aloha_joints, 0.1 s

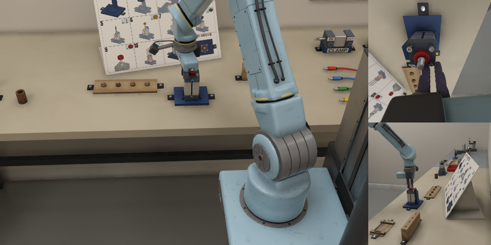R joints 68 31 3 108 -15 47 93, 259 -439 109, 0 0 -100, -20 98 0, 9. Torso joints 535. Camera 323 706 901, -4 -75 -66, -100 5 1
[1.189, 0.547, 0.058, 1.893, -0.258, 0.819, 1.620, 0.13, 0.535]

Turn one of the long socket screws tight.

[1.283, 0.552, 0.190, 1.896, -0.367, 0.825, 1.264, 0.30, 0.535]
